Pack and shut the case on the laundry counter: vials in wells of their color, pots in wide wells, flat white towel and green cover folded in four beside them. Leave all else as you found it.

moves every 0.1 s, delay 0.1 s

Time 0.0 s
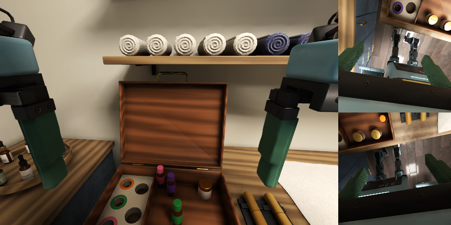C520 R543529280500600501600500493110e611504259 L458529281500600500600500493110e389506268 E504520

hold
R500501500 L500501500
Re501498500 Le499498500
R500501500e503494499 L500501501e497494499
Re504491498 Le496491498
R500502501e504489498 Le496489498
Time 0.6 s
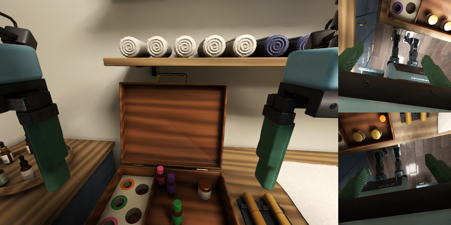C520 R543533282500600501600500493110e612505260 L458533283500600500600500493110e389508269 E504520

Re504488498 Le495488497
R500501500e504486496 Le495486496
Re504485496 Le496486496
R500500500e503486495 Le496486495
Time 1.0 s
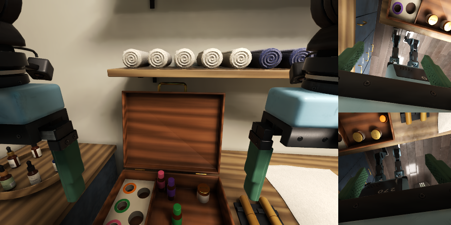C520 R543542286500600501600500493110e614508263 L458542287500600500600500493110e387510271 E504520

R500500500e502487495 Le497487495
R500500500e501489496 L500500500e498489495
R500498500e501491496 L500498500e499491496
Re501495498 L500499500e499495497
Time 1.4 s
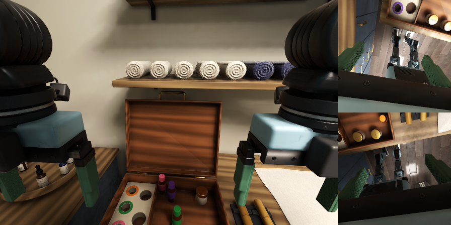C520 R543550291500600501600500493110e615511267 L459550292500600500600500492110e386514275 E504520

hold
hold
hold
hold
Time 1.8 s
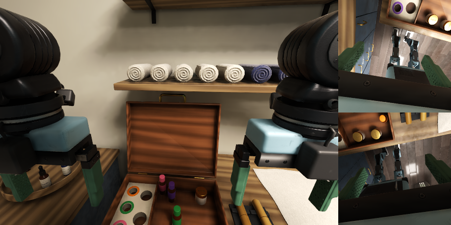C520 R544551292500600500600500493110e615512267 L459552293500600500600500492110e386514275 E504520

R500499499
B500499500
B500496500
B500490499
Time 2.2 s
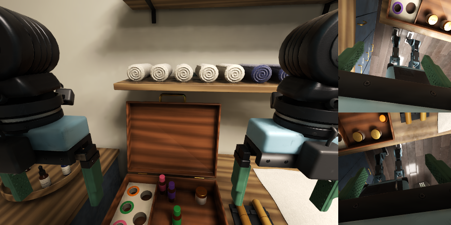C520 R544551292500600500600500493110e615512267 L459551293500600500600500492110e387514275 E504520

B499484498
B499479498
B499474498
B499471497
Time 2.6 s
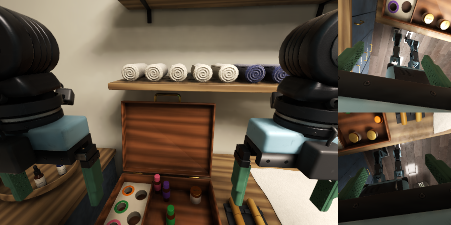C520 R544551292500600501600500493110e617512267 L459551293500600500600500492110e388514275 E504520

B499468497
B499465497
L501500500 B498464497
B498464496
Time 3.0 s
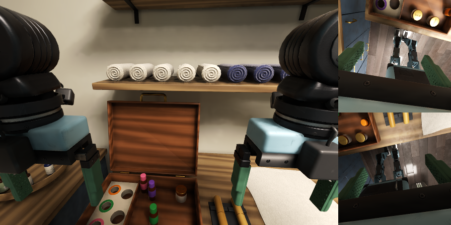C520 R544551292500600501600500493110e617512267 L459551293500600500600500492110e389514275 E504520

B499465496
B499467497
B499470497
B499474497
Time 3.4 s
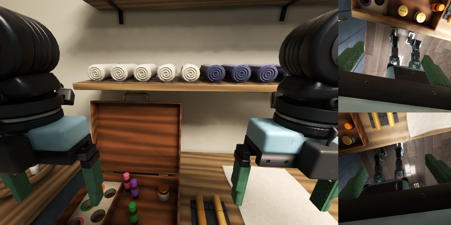C520 R543551292500600501600500493110e616512267 L459551293500600500600500492110e388514275 E504520

B499478498
B499482499
B500487499
B500494499
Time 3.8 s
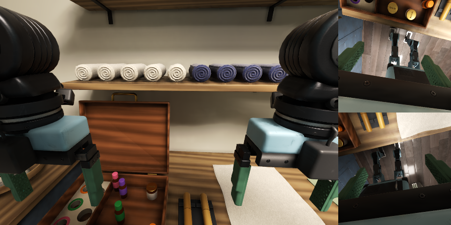C520 R543551292500600501600500493110e615512267 L459551293500600500600500492110e387514276 E504520

hold
hold
hold
hold
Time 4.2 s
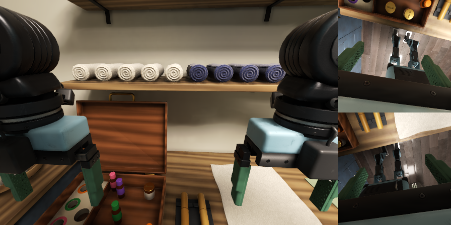C520 R544551292500600501600500493110e615512267 L459551293500600500600500492110e387514276 E504520

hold
hold
hold
hold
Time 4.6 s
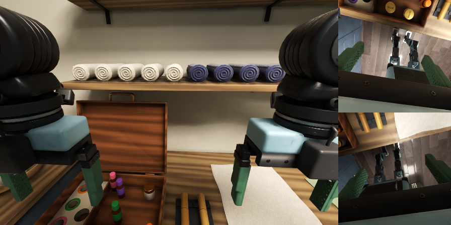C520 R544551292500600501600500493110e615512267 L459551293500600500600500492110e386514275 E504520

R510511506500510500460 L490511508500496500470
R519523513500521500460 L480523517500492500500
R522528516500525500460 L476528521500490500500
R522527516500525500460e515511492 L475527521500490500500
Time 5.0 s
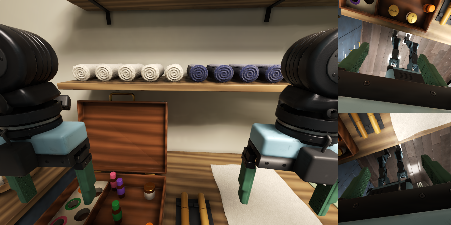C520 R549558296500600500596500474083e619516266 L453558298500600500600500500080e381521275 E504520

R523527515500525500500 L475526520500490500500
R523526515500525500500 L476526519500490500500
R523527515500525500500 L476527519500490500500
R522526516500525500500 L476527520501490500500e488514491
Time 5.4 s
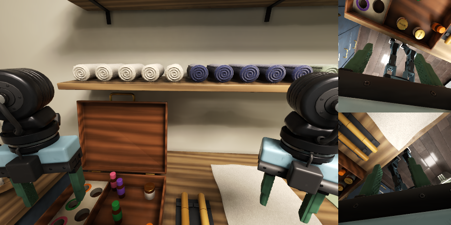C520 R559569303500600500580500440050e625522263 L442570306500600499599500515080e374530272 E504520

R522526515500524500500 L476526520501490500500
R522526515500524500500 L476525520500490500500
R522527515500525499500e507509496 L475527520500490500500
R521525514500523499500 L477525519500491501500
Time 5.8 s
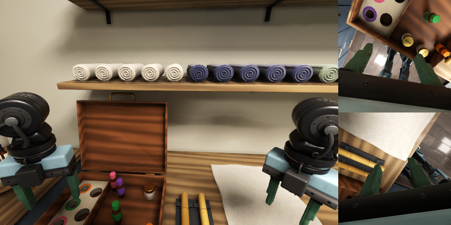C520 R568581309500600500552500415050e629528262 L432581315501600500595499530080e370536269 E504520

R513515509500514500500 L486515511
R504505503501505500500 L495505504501498500500
hold
R500500499 L500500499
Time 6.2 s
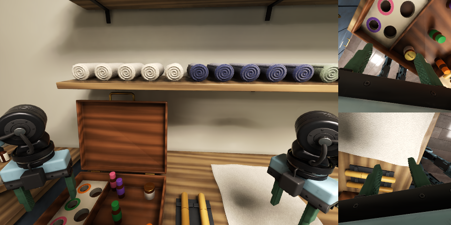C520 R573586312500600500536500407050e630529261 L427586318500600500593500537080e369538268 E504520

hold
hold
E498509
E494531
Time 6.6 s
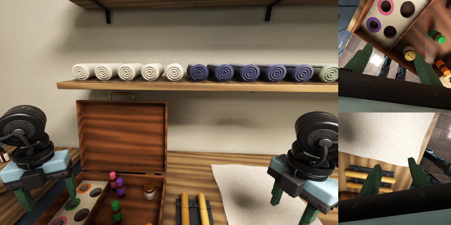C520 R573586312500600500536500407050e630529261 L427586318500600500593500537080e369538268 E504520

E489560
E486579
E486577
E490554
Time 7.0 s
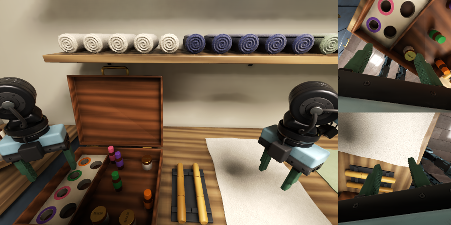C534 R569581316500600500541500409050e629524268 L423581316500600500591500541080e368533263 E502534

hold
hold
hold
hold
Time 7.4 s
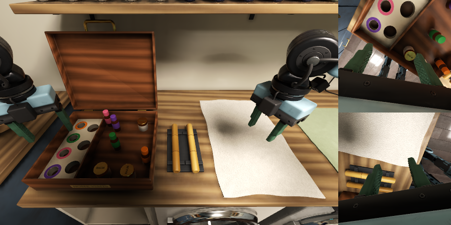C542 R566578319500600500543500410050e628521273 L420578315500600500590500543080e367530260 E500542

hold
hold
L515509510500496500460
L529518521500493500460
L535523526499492500465e525494535
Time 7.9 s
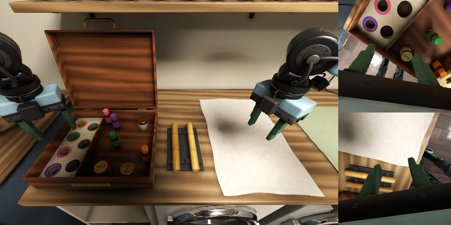C542 R566578319500600500543500410050e628521273 L426582319500600500588500548057e371529267 E500542

L535522526500491500500
L534521525501491500500
L534523524500491500500
L534522525500491500500
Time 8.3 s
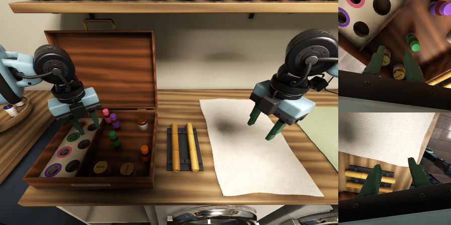C542 R566578320500600500543500410050e627521273 L441592330500600499581501559037e383529282 E500542

L532520523501492500500
L520512514501495499500
L507504504
hold
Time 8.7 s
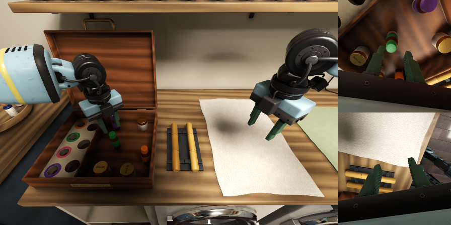C542 R566578320500600500543500410050e627521273 L450598337500600499576500566037e391531289 E500542

hold
L497509500
L495518499
L496520499
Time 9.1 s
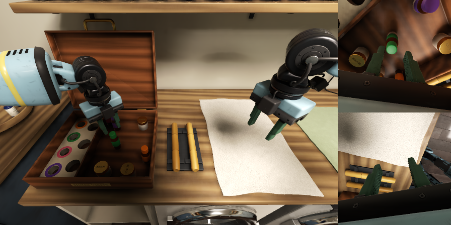C542 R566578320500600500543500410050e627521273 L448602336500600500576500565037e390533289 E500542

L498514499
L499512500e501501501
L500511500
L501507500
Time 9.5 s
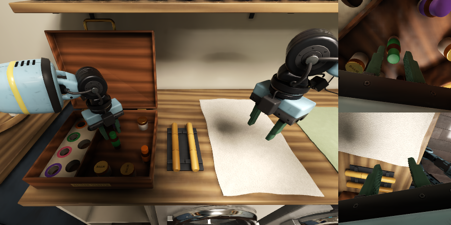C542 R566578320500600500543500410050e627521273 L448607336500600500576500565037e390535289 E500542

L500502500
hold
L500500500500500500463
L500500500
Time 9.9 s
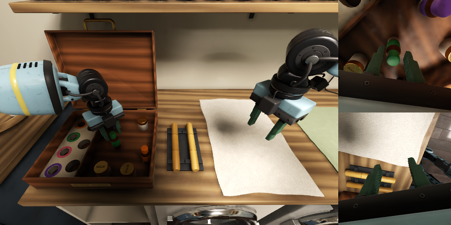C542 R566578320500600500543500410050e627521273 L448608336500600500576500565033e390535289 E500542

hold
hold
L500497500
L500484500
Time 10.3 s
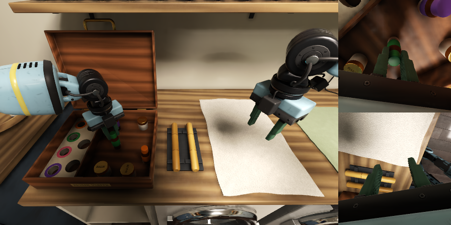C542 R566578320500600500543500410050e627521273 L448607336500600500576500565021e390535289 E500542

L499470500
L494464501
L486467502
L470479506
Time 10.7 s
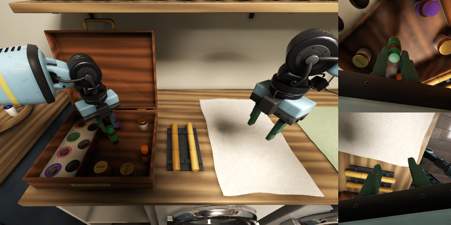C542 R566578320500600500543500410050e627521273 L445594337500600500576500565019e388530286 E500542

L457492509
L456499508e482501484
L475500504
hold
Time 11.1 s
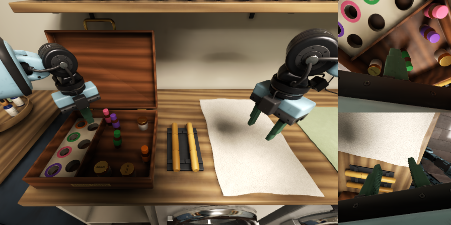C542 R566578320500600500543500410050e628521273 L430592339501600500576500565000e382530280 E500542

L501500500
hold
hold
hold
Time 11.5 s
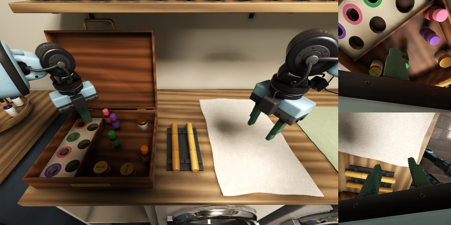C542 R566578320500600500543500410050e627521273 L430592339500600500576500565000e382530280 E500542

L518506497500500500537
L537511494
L545514494
L542513494
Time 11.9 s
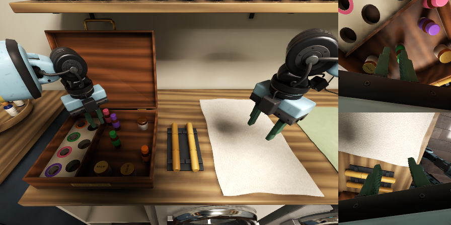C542 R566578320500600500543500410050e627521273 L442595338500600500576500565033e387531286 E500542

L525508496
hold
L500500500
hold
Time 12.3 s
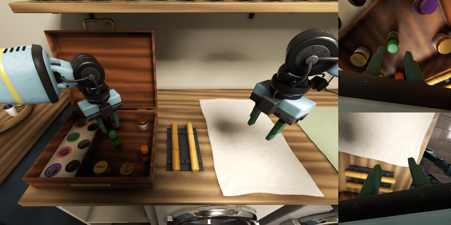C542 R566578320500600500543500410050e628521273 L449597337500600500576500565037e391532289 E500542

L500502500
L499510500
L498519500e500504501
L499519501e502503502
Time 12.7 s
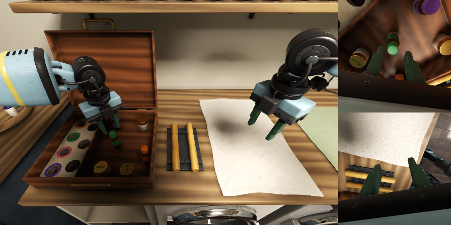C542 R566578320500600500543500410050e627521273 L448602337500600500576500565037e390533289 E500542

L500514501e500505501
L500512500501499500500
L500512499
L500506500
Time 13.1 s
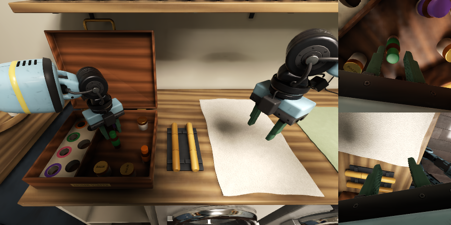C542 R566578320500600500543500410050e627521273 L448607337500600500575500566037e391535289 E500542

hold
hold
L500500500500500500463
hold
hold
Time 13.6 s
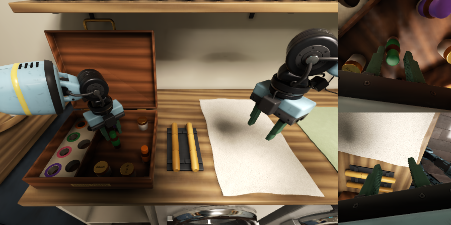C542 R566578320500600500543500410050e627521273 L448608337500600500575500566027e391535289 E500542

hold
hold
hold
L500492500
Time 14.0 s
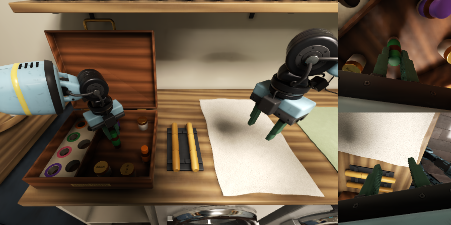C542 R566578320500600500543500410050e627521273 L448608337500600500575500566022e391535289 E500542

L500477500
L497465501
L491463501
L478473503
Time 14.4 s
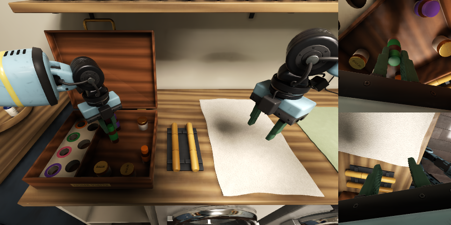C542 R566578320500600500543500410050e627521273 L447595337500600501575499566022e389530287 E500542

L463487506
L452496509e480501483
L449499509e480503482
L450499509e482504483
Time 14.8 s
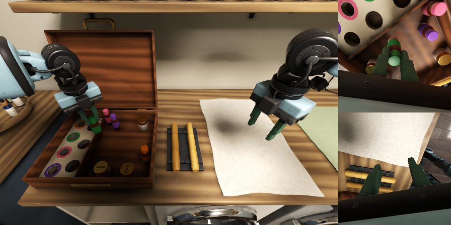C542 R566578320500600500543500410050e628521273 L428592340501600500575499566022e381531280 E500542

L450500508e485504485
L452503508e487506487
L455506508e490506490
L467513506
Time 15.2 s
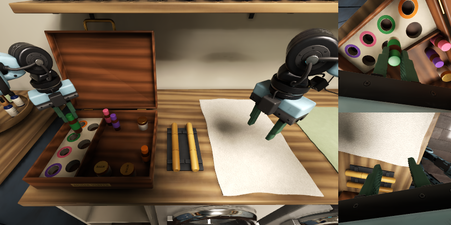C542 R566578320500600500543500410050e627521273 L407594343500600500575500566022e375533274 E500542

L483518504
L495519500
hold
L501501500
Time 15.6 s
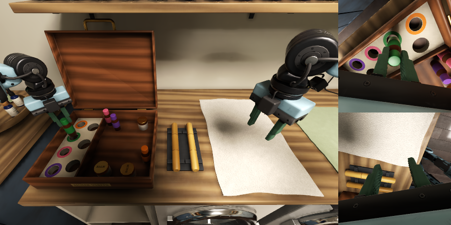C542 R566578320500600500543500410050e627521273 L403600344500600500575500566022e374536273 E500542

hold
hold
L500500499
L499501497500501500500
L498502496
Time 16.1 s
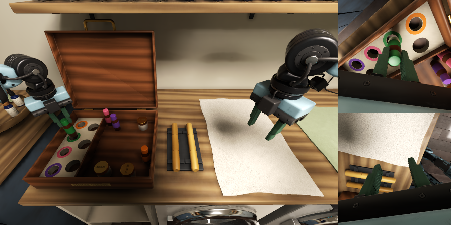C542 R566578320500600500543500410050e627521273 L403600344500600500576500565022e374536273 E500542

L499504497
L500505498499500500500
L500505500
L500505500
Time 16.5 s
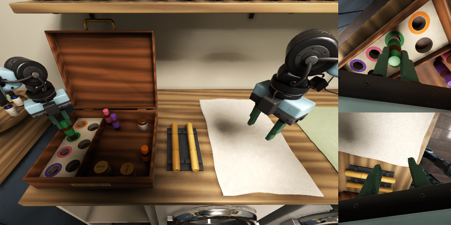C542 R566578320500600500543500410050e627521273 L403602343500600500576500565022e373537273 E500542

L500506500
L500506500
L500506499
L500506499
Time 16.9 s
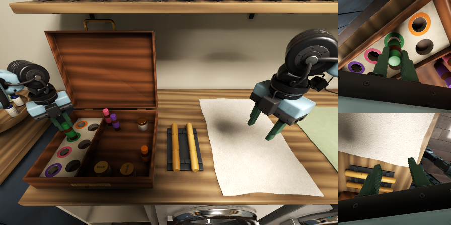C542 R566578320500600500543500410050e627521273 L403604343500600500576500565021e373538273 E500542

L500506499
L500506499
L500506499
L500506499
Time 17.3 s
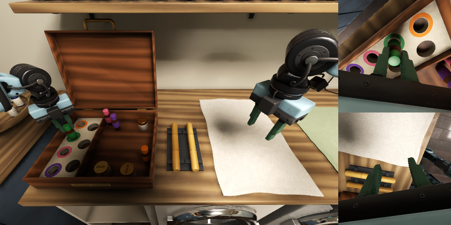C542 R566578320500600500543500410050e627521273 L403607343500600500576500565021e373539273 E500542

L500506499
L500505499
L500504499
L500500500500500500500
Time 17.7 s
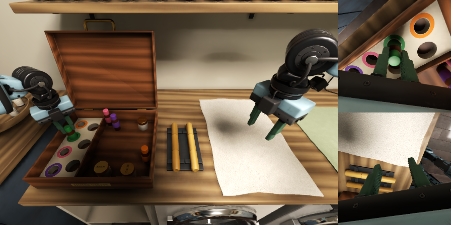C542 R566578320500600500543500410050e627521273 L402608343500600500576500565021e373540273 E500542

hold
hold
hold
hold
hold
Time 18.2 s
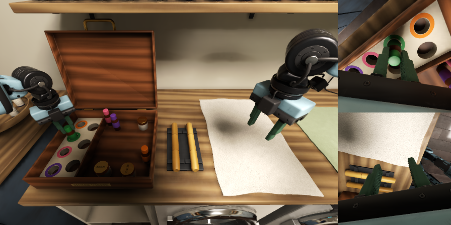C542 R566578320500600500543500410050e627521273 L402608343500600500576500565021e373540273 E500542

L500500500499500500515
hold
hold
hold
L501498500
